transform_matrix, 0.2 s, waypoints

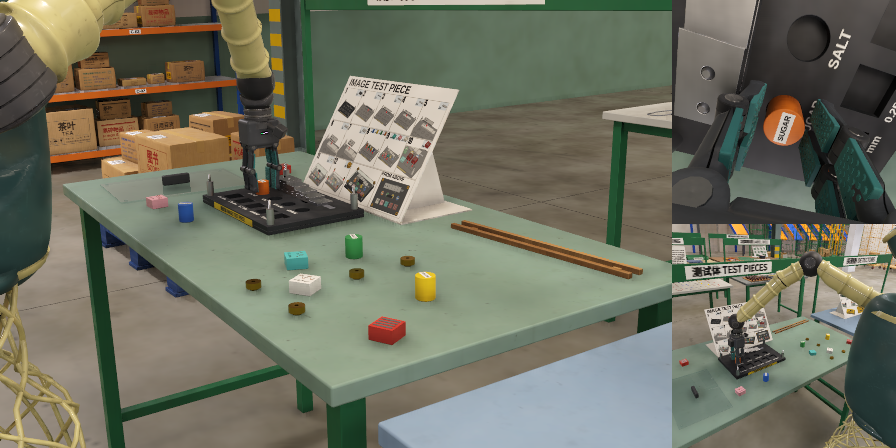R 772 210 48, 0 0 -100, -99 14 0, 42. Base. Camera -268 -1333 466, 61 75 -27, 77 -64 -3
matrix: -0.140 -0.990 0.004 0.772 -0.990 0.140 0.001 0.210 -0.001 -0.004 -1.000 0.048; gripper: 0.042
base: 0.000 0.000 0.000

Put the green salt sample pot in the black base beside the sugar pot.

matrix: -0.136 -0.991 -0.003 0.772 -0.991 0.136 0.002 0.210 -0.002 0.004 -1.000 0.063
